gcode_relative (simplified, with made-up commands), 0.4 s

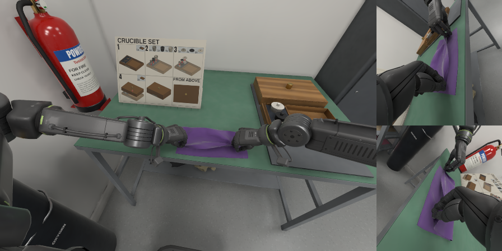R 481 -121 21, 26 2 -97, 13 99 5, 0, tips 13 33 105, 20 39 104, 6 42 107, -9 36 48, -19 34 44. L 463 95 23, 26 0 -97, -61 78 -16, 0, tips 14 -37 105, 20 -44 105, 6 -46 107, -8 -36 48, -19 -35 44. Base. Camera 133 12 475, 69 11 -72, 15 -99 0

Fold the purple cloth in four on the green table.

T1 G91 G1 X-1.6 Y-4.8 Z0.8 A-0.2 B-0.2 C5.8 S0.0
T2 G91 G1 X-5.9 Y2.9 Z1.6
